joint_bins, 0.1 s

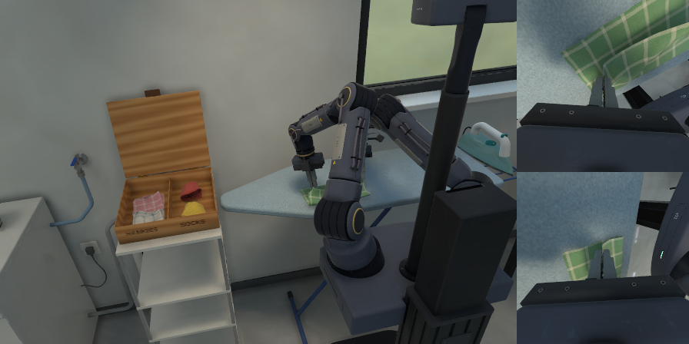R joints -44 70 -58 74 -141 -91 80, 458 -57 932, -48 8 -87, -88 -5 48, 2. L joints -45 55 -63 96 38 69 123, 448 144 940, -20 -16 -97, -51 -83 25, 2. Torso joints 539. Base. Camera -673 525 1745, 84 -13 -53, -19 -98 -7

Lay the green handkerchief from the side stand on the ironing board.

133 133 130 118 129 123 131 0 131 134 128 120 128 133 135 0 128 128 128 128
